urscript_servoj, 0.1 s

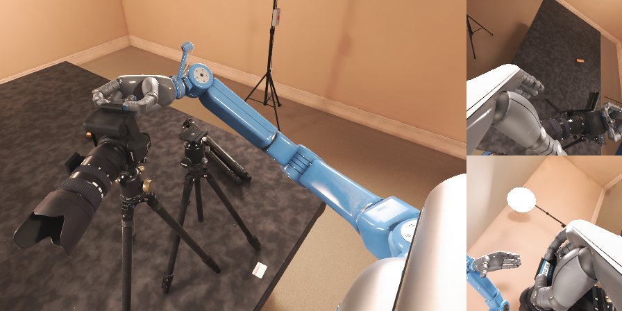R joints 61 36 -27 87 124 -59 47, 775 -121 1598, -41 91 7, 91 42 -1, 20, tips 24 38 155, 25 95 156, 9 64 89, -15 61 79, -31 60 72. L joints 98 45 -46 91 -84 97 -77, 722 188 1691, -2 -85 -52, -79 -31 53, 136, tips 21 15 175, 30 -149 177, 6 -149 178, -18 -150 173, -40 -147 146. Torso joints 570. Camera 202 214 1980, 43 -62 -65, -81 -58 1
servoj([1.0723, 0.6316, -0.4778, 1.5101, 2.1580, -1.0328, 0.8162]) # right
rq_move(217) # right
set_thumb([0.024, 0.038, 0.155]) # right
set_index([0.025, 0.095, 0.156]) # right
set_middle([0.009, 0.064, 0.089]) # right
set_ring([-0.015, 0.061, 0.079]) # right
set_little([-0.031, 0.060, 0.072]) # right
servoj([1.7188, 0.7877, -0.8045, 1.5901, -1.4652, 1.6891, -1.3431]) # left
rq_move(0) # left
set_thumb([0.021, 0.015, 0.175]) # left
set_index([0.030, -0.149, 0.177]) # left
set_middle([0.006, -0.149, 0.178]) # left
set_ring([-0.018, -0.150, 0.173]) # left
set_little([-0.040, -0.147, 0.146]) # left
set_torso([0.570])

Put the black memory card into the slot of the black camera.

rq_move(222) # right
set_thumb([0.024, 0.039, 0.155]) # right
set_index([0.024, 0.094, 0.156]) # right
set_ring([-0.015, 0.062, 0.079]) # right
set_little([-0.030, 0.059, 0.073]) # right
set_index([0.030, -0.148, 0.177]) # left
